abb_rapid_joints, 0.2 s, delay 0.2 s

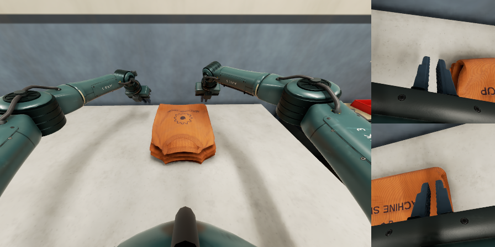R joints 98 9 -102 45 -97 60 -141, 729 -102 940, 55 2 -84, 3 -100 0, 11. L joints 94 23 -101 42 -84 50 12, 753 219 919, 58 -15 -80, -16 -98 7, 13. Torso joints 310. Base. Head 0 38. Camera 115 0 1251, 79 0 -61, 0 -100 0
T_ROB_R: MoveAbsJ [97.6,9.0,-102.3,44.5,-96.7,60.4,-141.3], vmax, fine, tool0;
T_ROB_R: g_MoveTo 11.0;
T_ROB_L: MoveAbsJ [93.7,22.6,-100.5,42.3,-84.1,49.7,12.4], vmax, fine, tool0;
T_ROB_L: g_MoveTo 13.1;
Set_torso [309.9];
Set_base [0.0,0.0,0.0];
Set_head [-0.1,37.9];

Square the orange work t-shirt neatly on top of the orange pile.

T_ROB_R: MoveAbsJ [94.4,4.3,-101.1,33.9,-97.4,56.4,-146.5], vmax, fine, tool0;
T_ROB_L: MoveAbsJ [95.8,12.1,-106.6,39.6,-92.1,51.1,31.0], vmax, fine, tool0;
Set_base [0.0,-0.2,0.0];
